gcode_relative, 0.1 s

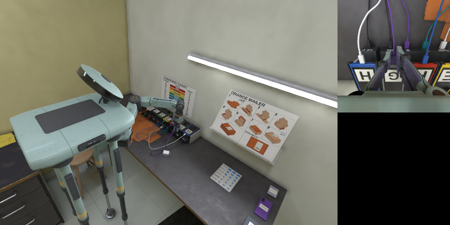R 743 -42 865, -1 0 -100, -1 100 0, 11. Base. Camera -204 -777 1808, 63 56 -55, 70 -71 8

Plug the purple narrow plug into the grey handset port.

G91 G1 X-2.7 Y-1.0 Z0.0 A0.0 B0.0 C0.0 S0.0
